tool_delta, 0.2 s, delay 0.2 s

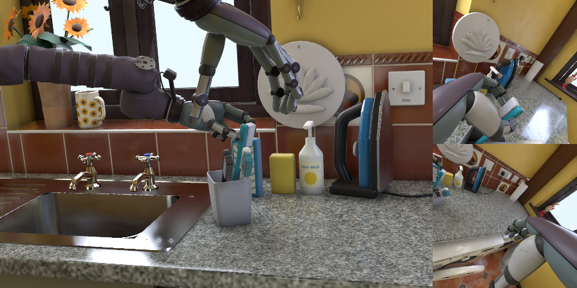R 21 140 816, 0 100 0, 88 0 47, 114, tips 15 -24 137, 21 109 141, 4 109 141, -13 110 136, -28 111 118. L 37 274 1284, 66 46 -59, -68 3 -74, 32, tips 15 -22 139, 23 -68 140, 6 -68 139, -9 -37 58, -23 -35 52. Camera 470, -2 22 97, 100 7 0

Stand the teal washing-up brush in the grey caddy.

R500500500500500500500 L500500500500500500501t500502500i500498500m500498500r500500500l500500500
